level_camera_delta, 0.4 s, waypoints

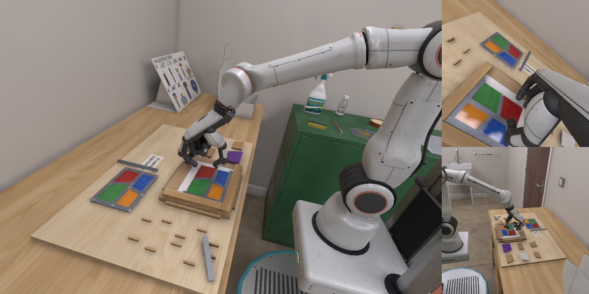R -1 422 577, 23 97 -6, -94 24 23, 32, tips 22 29 160, 22 103 161, 9 62 101, -14 58 89, -31 55 81. Base. Camera 484, 6 51 86, 99 -12 0

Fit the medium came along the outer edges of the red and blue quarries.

R501501496500500500494t501505494i501495495m500499504r500499505l501500504 B500500500
